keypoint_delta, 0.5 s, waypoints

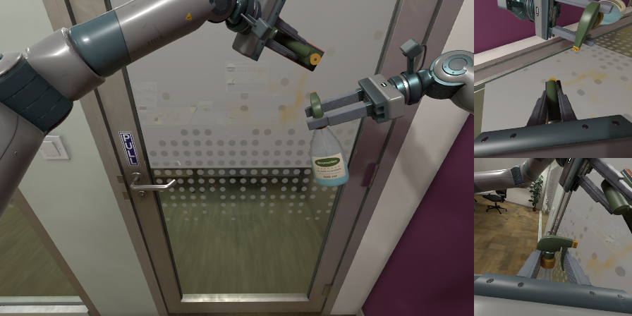R 179 175 496, -89 40 22, 17 -16 97, 52. L 147 31 603, 74 35 58, -42 91 0, 24. Base. Head 0 30. Camera 695, 0 50 87, 100 0 0

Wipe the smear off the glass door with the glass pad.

R498499501502501504501502495 L435633504510479501489522501 B500500500
